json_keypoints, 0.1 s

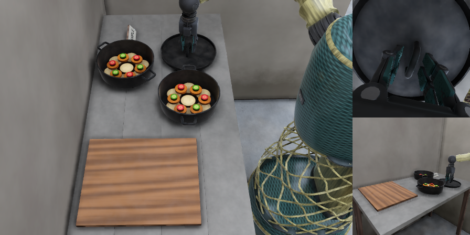R 599 -441 851, -1 0 -100, -98 21 1, 41. Base. Camera 682 923 1993, -1 -63 -78, -100 2 0
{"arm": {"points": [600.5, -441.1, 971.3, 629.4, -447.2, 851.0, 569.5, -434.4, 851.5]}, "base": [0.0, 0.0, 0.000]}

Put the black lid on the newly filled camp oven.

{"arm": {"points": [600.6, -440.8, 971.7, 612.9, -443.4, 851.6, 586.4, -437.8, 851.8]}, "base": [-0.1, 0.0, 0.000]}
